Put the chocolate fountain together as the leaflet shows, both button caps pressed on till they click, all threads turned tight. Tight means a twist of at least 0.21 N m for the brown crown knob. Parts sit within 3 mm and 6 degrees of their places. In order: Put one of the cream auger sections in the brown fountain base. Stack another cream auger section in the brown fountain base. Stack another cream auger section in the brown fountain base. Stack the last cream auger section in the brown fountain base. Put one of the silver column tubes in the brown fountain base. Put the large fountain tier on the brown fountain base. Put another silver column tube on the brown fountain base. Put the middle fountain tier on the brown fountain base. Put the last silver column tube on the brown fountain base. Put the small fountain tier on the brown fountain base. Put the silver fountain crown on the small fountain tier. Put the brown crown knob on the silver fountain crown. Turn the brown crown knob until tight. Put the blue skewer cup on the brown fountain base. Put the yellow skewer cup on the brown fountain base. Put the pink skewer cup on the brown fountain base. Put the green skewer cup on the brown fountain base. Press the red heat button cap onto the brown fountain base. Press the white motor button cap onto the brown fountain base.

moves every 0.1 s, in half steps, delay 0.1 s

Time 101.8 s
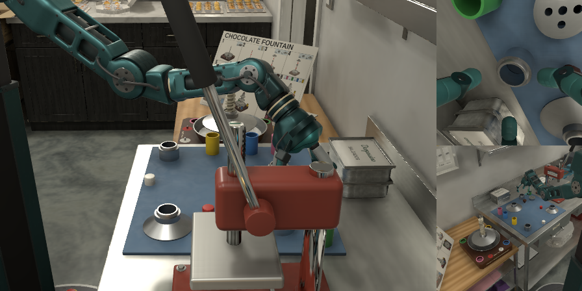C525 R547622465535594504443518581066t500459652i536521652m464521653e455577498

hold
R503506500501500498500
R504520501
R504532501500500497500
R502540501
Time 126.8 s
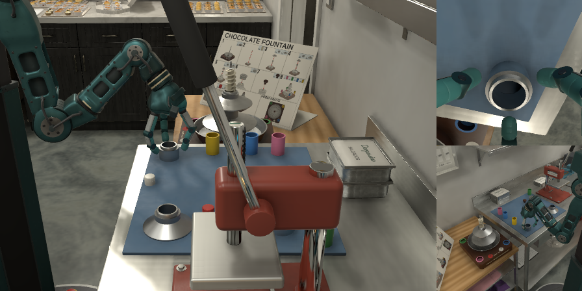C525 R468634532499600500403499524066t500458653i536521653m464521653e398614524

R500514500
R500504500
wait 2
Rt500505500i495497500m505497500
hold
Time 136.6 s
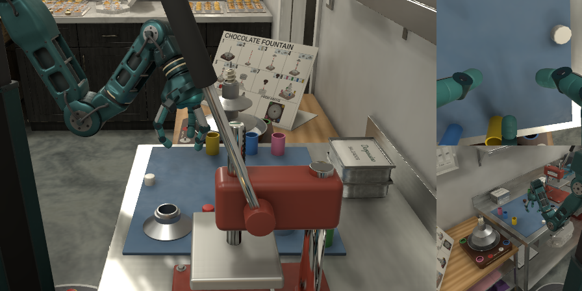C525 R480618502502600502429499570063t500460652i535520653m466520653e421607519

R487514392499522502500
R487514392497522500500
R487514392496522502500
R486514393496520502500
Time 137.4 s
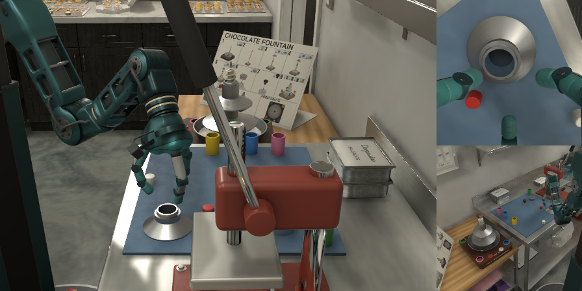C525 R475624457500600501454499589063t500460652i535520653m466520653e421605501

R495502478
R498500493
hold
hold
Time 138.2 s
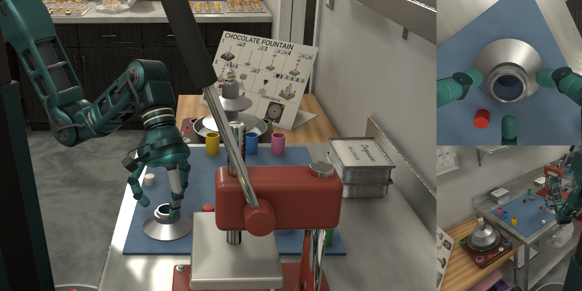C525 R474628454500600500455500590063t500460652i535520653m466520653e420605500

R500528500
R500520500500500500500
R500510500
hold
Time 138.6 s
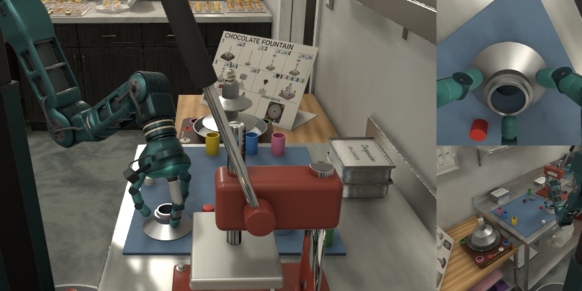C525 R474633454500600500455500590063t500460652i535520653m466520653e418607502

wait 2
Rt500505500i496497500m505497500
hold
Rt500505500i496497500
Rt500505500i496497500m505497500
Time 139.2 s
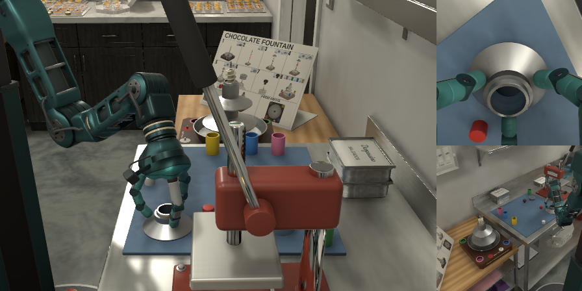C525 R474633454500600500456500590055t500464652i531518653m470518653e417607502

Rt500505500i496497500m505497500
Rt500505500i496497500
Rt500499500i496497500m500500499
Rt500502499i498499499m503498499
Rt500505498i495497498m507496497
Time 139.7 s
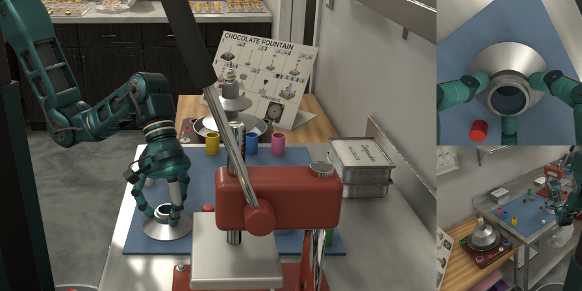C525 R474633454500600500456500590047t500468652i527515652m472516652e417607502

Rt500510497i491495496m512493496
Rt500511497i489494496m513492495
Rt500510497
R500492500
R502476501
R511464515
R524460536500498500500
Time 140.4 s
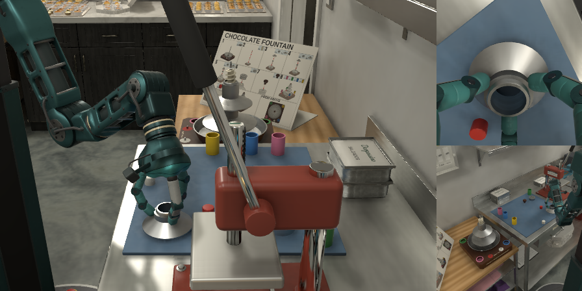C525 R474632454500600500456500590046t500468652i526515652m473516652e418606501

R536460560500494500500
R546458579500488500500
R549458590500482500500
R548460594500478500500
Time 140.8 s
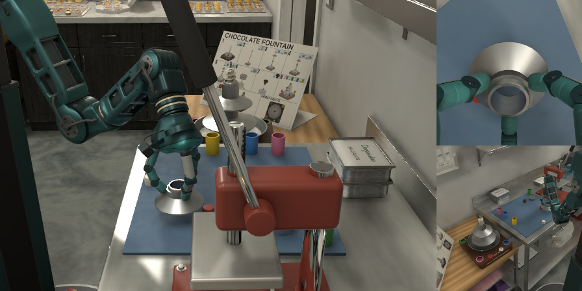C525 R482622468500600500450500587046t500468652i526515652m473516652e426604505

R547460593500478500500
R546462594501478498500
R543462595501478498500
R541462596500476500500
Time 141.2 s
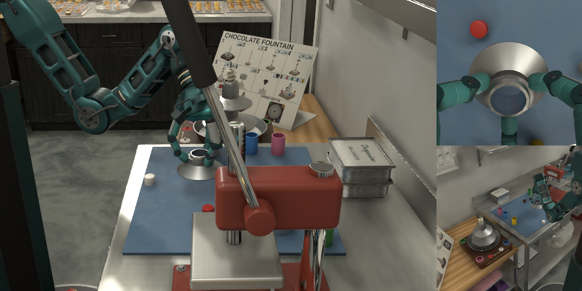C525 R491615485501600499439501579046t500468652i526515652m473516652e432601511

R540462598500476500500
R537462598501476498500
R533462600501476498500
R530462600500476500500
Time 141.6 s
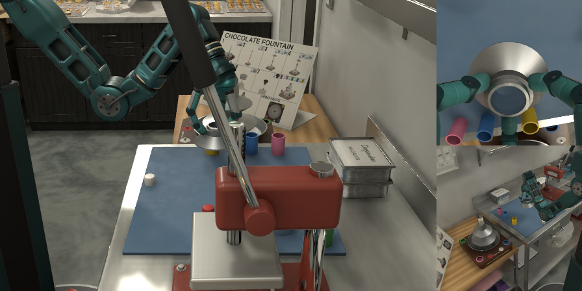C525 R500607508501600499425501566046t500468652i526515652m473516652e441596522

R530462600500476500500
R526462602500476500500
R523462602501476498500
R521462605501476498500
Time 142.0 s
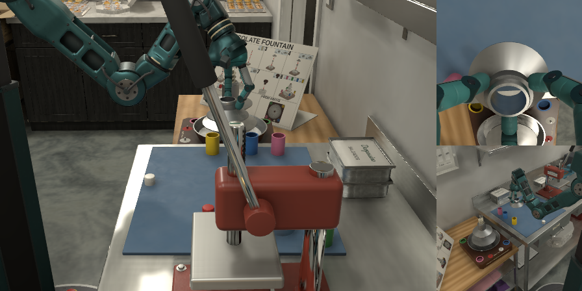C525 R506600526501600499415502553046t500468652i526515652m473516652e446591530

R516462604500478500500
R514462604502478501500
R509464606502478501500
R505466607500478500500
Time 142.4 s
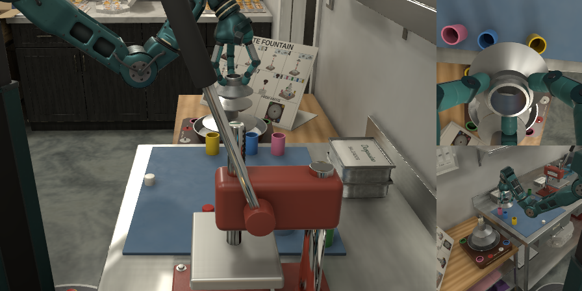C525 R509592548501600499408501539046t500468652i526515652m473516652e450584542

R501470606500478500500
R495472607503480500500
R493476607503480500500i489494496m512492496
R488482609502480501500
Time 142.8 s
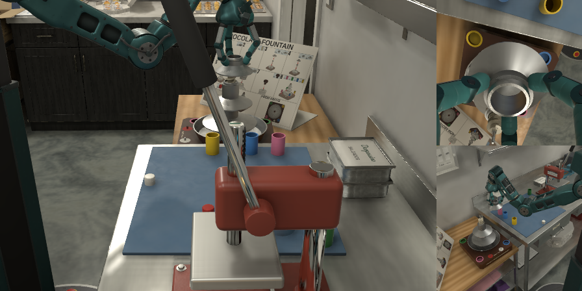C525 R510585573500600499402501522045t500468652i526515652m473516652e451574557

R490492607502482501500
R492502601502484501500
R496512581501486498500m511492496
R500520552501490498500m511492496
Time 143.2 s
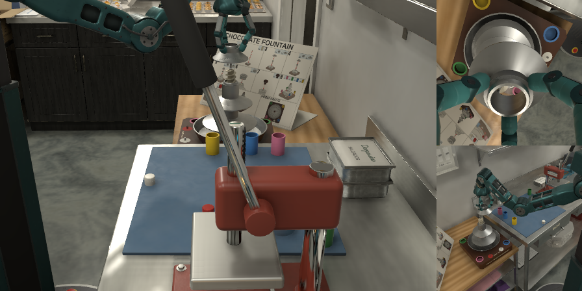C525 R508585595499600499400499509045t500468652i526515652m473516652e449568567

R502528525m511492496
R502534507m511492496
R501530498m511492496
R500516497m511492496
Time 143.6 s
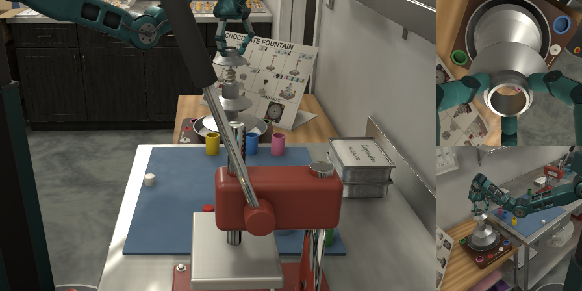C525 R508591600500600500400500506045t500468652i526515652m473516652e447570567

Rm511492496
Rm511492496
Rm511492496
R500502500m511492496
R501510498m511492496
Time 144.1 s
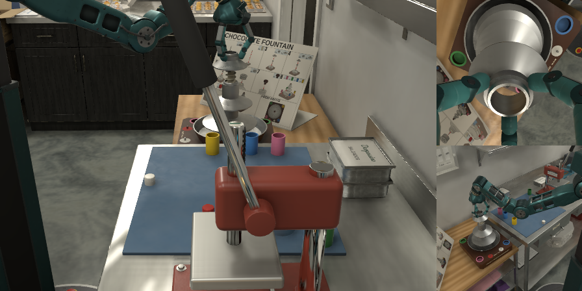C525 R508592600500600500400500506045t500468652i526515652m473516652e447570567

R501518498503500500500m511492496
R501520498m511492496
R501520498500500500500m511492496
R501518498m511491496
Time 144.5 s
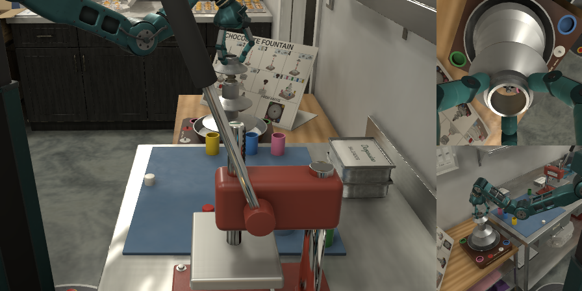C525 R509596600500600501400500506045t500468652i526515652m473516652e446573566

R500512500m511491496
Rm511491496
R498500499m511491496
Rm511491496
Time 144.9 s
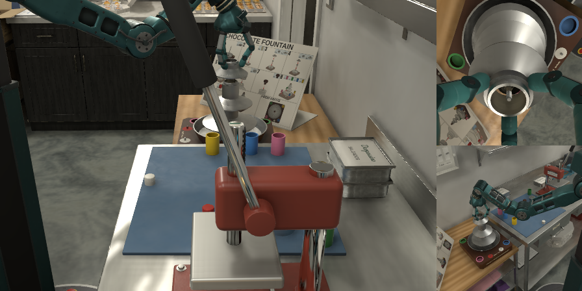C525 R509598600500600501400500506045t500468652i526515652m473516653e446573566

Rm511491496
R500508500m511491496
R500526500m511491496
R498534499m511491496
R498530499m511491495
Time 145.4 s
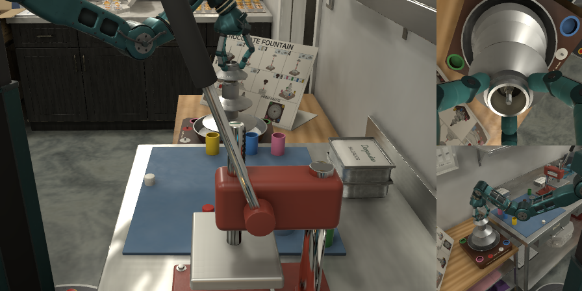C525 R509601600500600501400500507045t500468652i526515652m473516653e445575565

R500518500m511491495
Rm511491495
R500500500m511491496
Rm511491496
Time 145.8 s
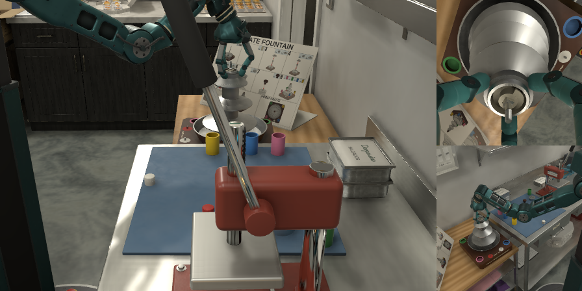C525 R509605600500600501400500506045t500468652i526515652m473516653e444577564

Rm511491496
R500500500t500505499i494497498m506495498
Rt500499500i499500500m501500500
Ri501500500m499500500
Rt500498500i501501500m499501500
Rt500498500i502501500m498501500
Rt500498500i502501500m498501500
Rt500494500i506503500m494503500
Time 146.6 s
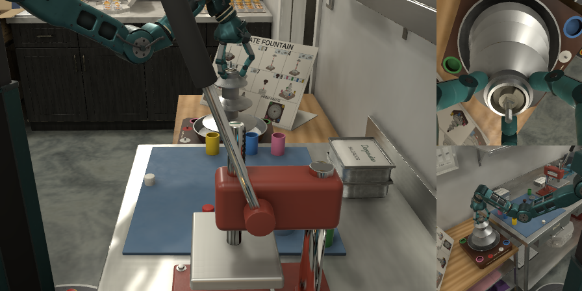C525 R509605600500600501400500506051t500465653i528516652m471517653e444577564

Rt500495500
hold
Ri502501500
R498496499t500498500i502501500m498501499
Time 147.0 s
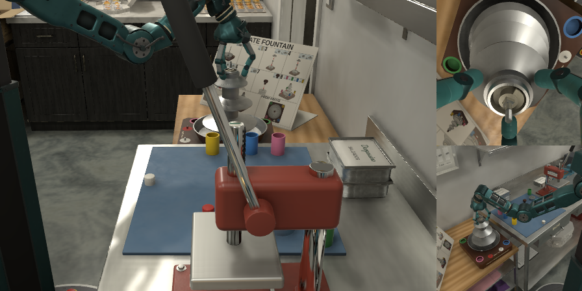C525 R509605600500600501400500506062t500460653i534519652m466520653e444577564

R498478499t500498500i503502500m498501499
R498460499t500498500
R498456496
R495466485
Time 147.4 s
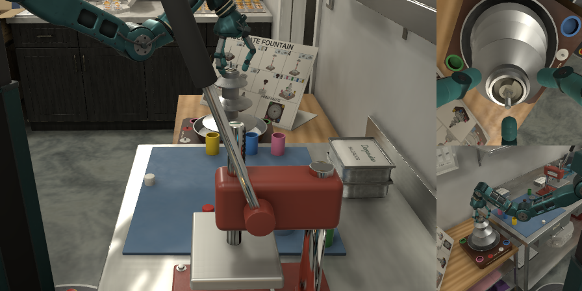C525 R508599599500600501400500506067t500458653i536521652m464521652e445574565

R490484460
R486500430500502500500
R489512406500504500500
R493518394500506500500
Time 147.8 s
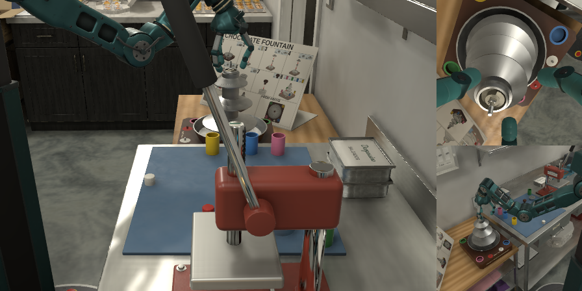C525 R506598587501600501400501508067t500458653i536521652m464521652e445581559

R499522391502510501500
R504520390503514500500
R509520392501518498500
R512522391501518498500
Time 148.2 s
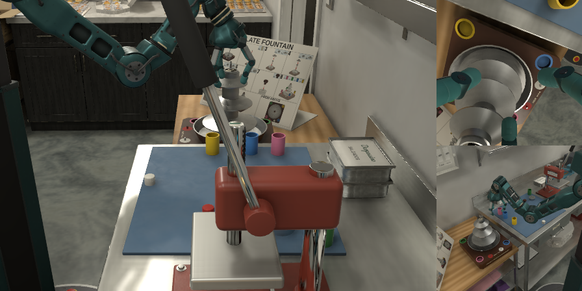C525 R506602567501600503401501515067t500458653i536521652m464521652e444587549

R514522391501518498500
R516520392501520498500
R517520391501522498500
R519520392501522498500
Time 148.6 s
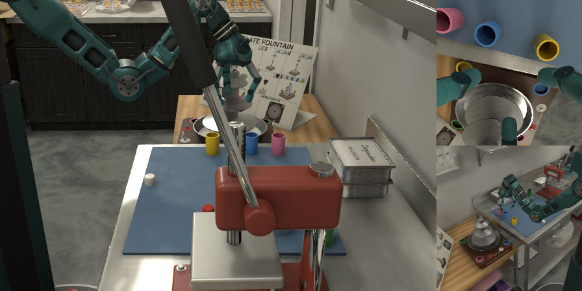C525 R510606541503600504405502531067t500458653i536521652m464521652e443593534

R522520392501522498500
R522518392500522497500
R522518392500522497500
R523520393500524497500
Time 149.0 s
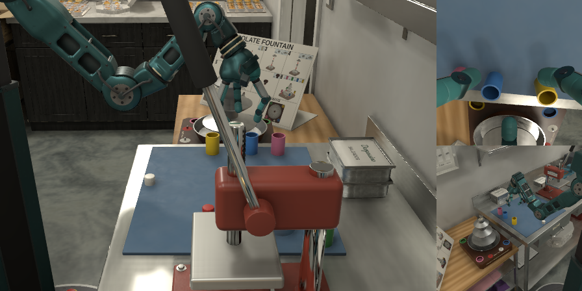C525 R514611519505600504411503546067t500458653i536521652m464521652e443594523

R525518395501524498500
R525518395500524497500
R526518393500526497500
R526520393500526497500
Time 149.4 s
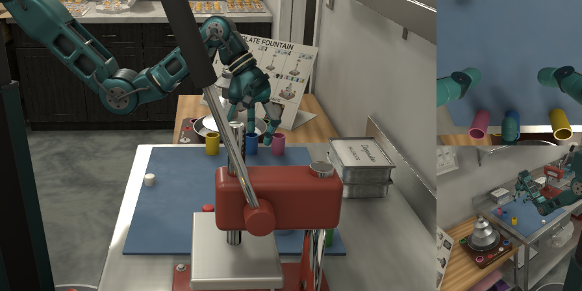C525 R519614499507600504419503559067t500458653i536521652m464521652e445592515

R527518394500524497500
R526520396498524499500
R526518396497524497500
R526520396498524496500
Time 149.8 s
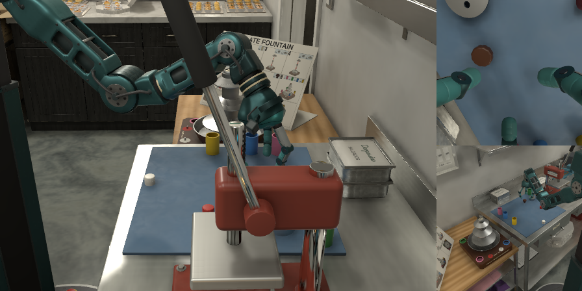C525 R525619474508600503433503574067t500458653i537521652m464521652e449585503

R526520399498522496500
R523518406500520497500
R517514428498516499500
R510510451497510497500
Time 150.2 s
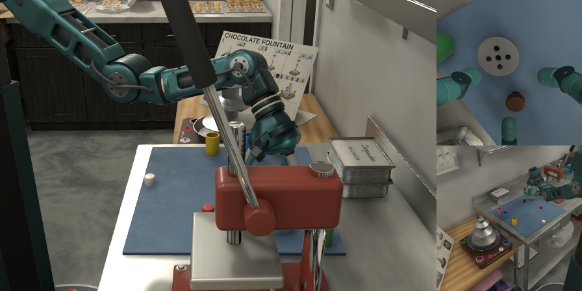C525 R530623455509600502444504583067t500458653i537521652m464521652e454576494

R505506478497504497500
R502500494498502499500
hold
hold
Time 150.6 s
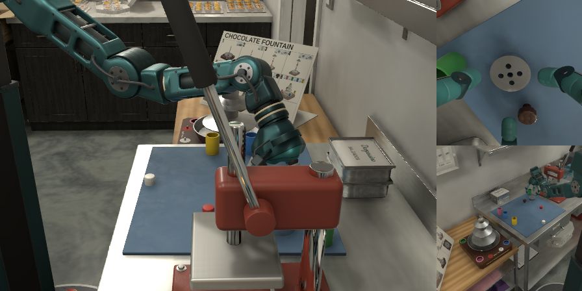C525 R530623452510599501446505584067t500458653i537521652m464521652e454574492

hold
hold
R503514503
R506528502
R504540501
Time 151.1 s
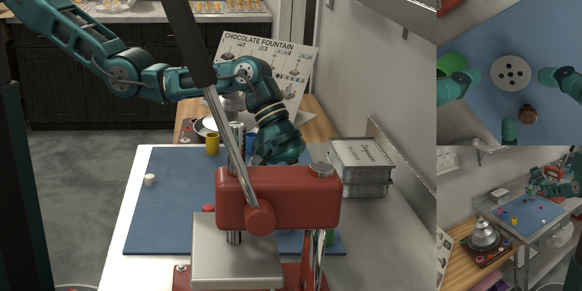C525 R531625452510599501446505584067t500458653i537521652m464521652e455574493

R502542501
R500544500
R500540500
R500530500
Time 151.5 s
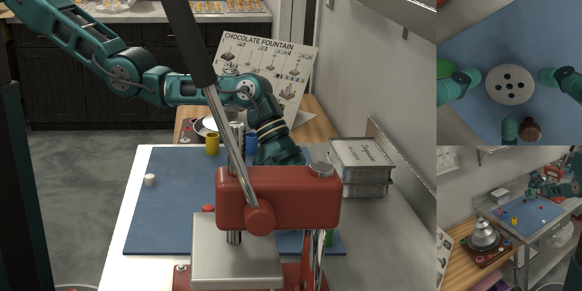C525 R531634452510599501446505584067t500458653i537521652m464521652e455573493

R500522500
hold
hold
hold
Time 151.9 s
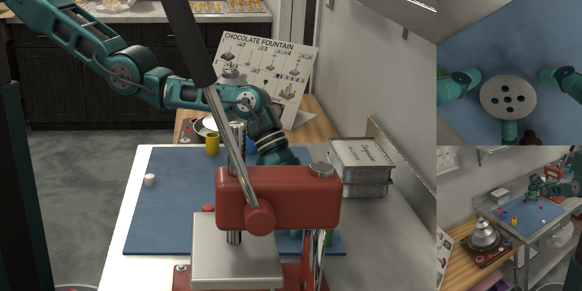C525 R531638452510599501446505584067t500458653i536521652m464521652e455573492

hold
Rt500503500i498499500m502499500
Rt500505500i496498500m504498500
R500502500t500505500
Rt500505500i496498500m504498500
Rt500505500i496498500m504498500
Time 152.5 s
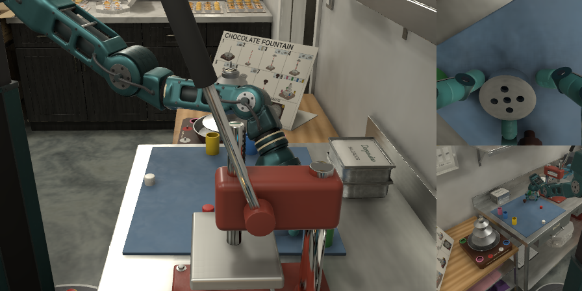C525 R531638452510599500446505584059t500463653i534519652m467519652e455573493

Rt500505500i496498500m504498500
Rt500505500i496498500m504498500
Rt500505500i496498500m504498500
Rt500505500i496498501m504498501
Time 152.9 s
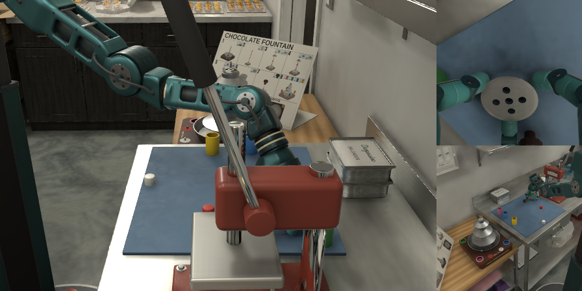C525 R531638452510599501446505584050t500468653i530517652m471517652e455573493

Rt500500499i496498500m499500500
Rt500504499i497498499m504498499
Rt500507497i493496497m508495496
R500498500t500510497i490494496m512493496
R500482503
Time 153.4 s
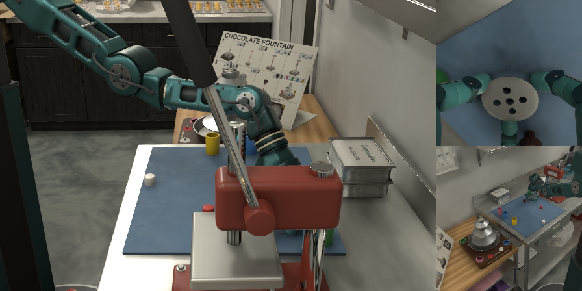C525 R531638452510599501446505584046t500470652i528516652m472516652e455573493

R499464510
R494454534
R488452563
R484452586500498500500
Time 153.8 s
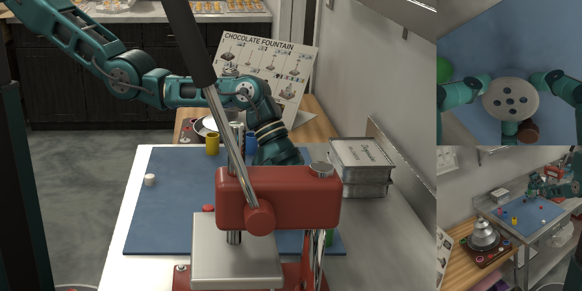C525 R530631457511599501446505584046t500471652i528516652m472516652e453579497

R483454599
R483458606502496501500
R484460608502494501500
R481464608500492500500
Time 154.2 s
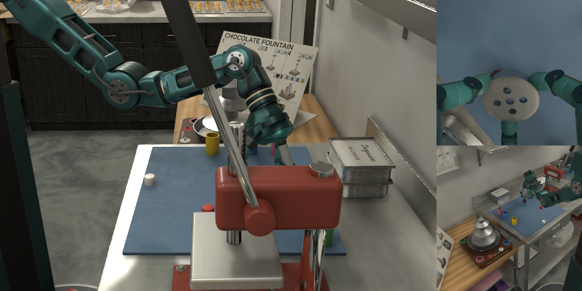C525 R527621478511599501444506583046t500471652i528516652m472516652e449587508

R481464608500492500500
R483466609502492501500
R483466609502492501500
R483466609500492503500
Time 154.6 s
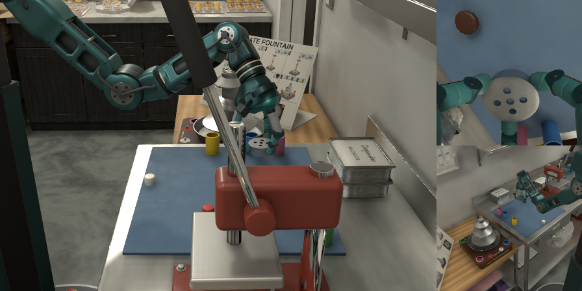C525 R523615497512599501440506580046t500471652i528516652m472516652e448589516

R483466609499492502500
R484466608500492500500
R483468609502492501500
R483468609502494501500
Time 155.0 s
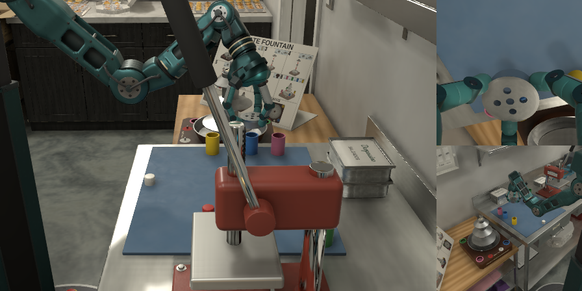C525 R519607523511599501435507576046t500471652i528516652m472516652e448589530

R483468609500494500500
R483468609500492500500
R484468608502492501500
R484470608502494501500
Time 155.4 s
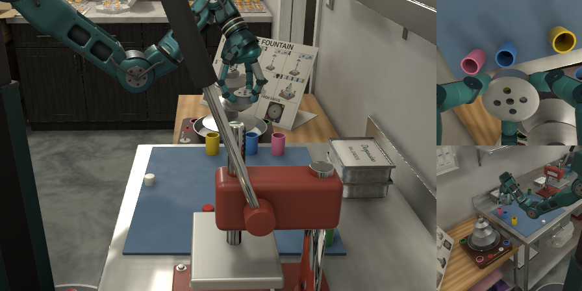C525 R516601546512599502431507572046t500471652i528516652m472516652e448585543

R484468608502494501500
R483470609502494501500
R484470610500494500500
R484472610500494500500
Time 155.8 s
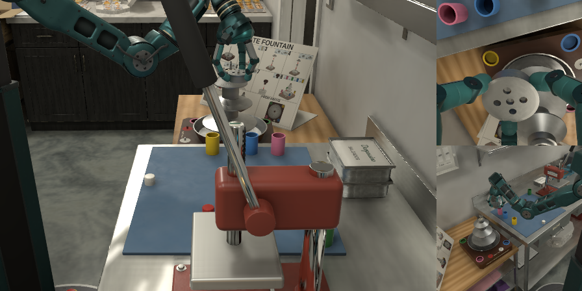C525 R513595565511599503429506570046t500471652i528516652m472516652e449580553

R484474610502494501500
R484480608502496501500
R485486600502496501500
R489500575500496500500
